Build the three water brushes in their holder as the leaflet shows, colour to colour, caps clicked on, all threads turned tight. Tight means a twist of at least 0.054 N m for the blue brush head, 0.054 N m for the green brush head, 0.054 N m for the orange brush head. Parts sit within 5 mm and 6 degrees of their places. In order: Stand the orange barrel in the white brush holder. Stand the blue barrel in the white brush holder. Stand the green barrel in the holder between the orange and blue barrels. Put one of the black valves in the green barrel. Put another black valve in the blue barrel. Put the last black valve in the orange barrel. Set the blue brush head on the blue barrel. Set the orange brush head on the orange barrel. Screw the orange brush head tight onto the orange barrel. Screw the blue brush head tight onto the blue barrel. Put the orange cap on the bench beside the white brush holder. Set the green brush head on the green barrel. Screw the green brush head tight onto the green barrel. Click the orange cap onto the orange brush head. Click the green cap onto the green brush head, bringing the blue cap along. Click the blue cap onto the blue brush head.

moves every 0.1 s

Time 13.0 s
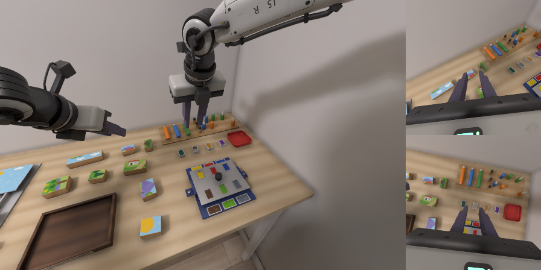C538 R496565351487594531593500537033e562479286 L436567342504574567600500495035e383504239 E488538

B534499473
R500499498 B520499484
R499498497 L499499497
hold
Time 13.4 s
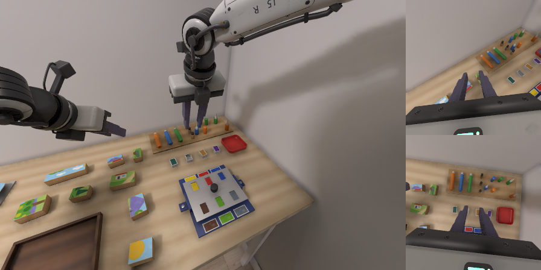C538 R495565351487594531593500538033e563479288 L436567342504575567600500495035e383504243 E488538

hold
hold
hold
hold
R500500500
